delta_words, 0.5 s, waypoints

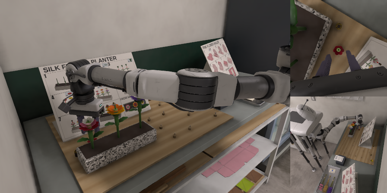R -212 378 576, 0 100 0, -97 0 24, 43. Base. Camera 443, -1 40 92, 100 4 0

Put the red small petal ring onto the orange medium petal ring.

R down 34 tipaway 0 B500500500
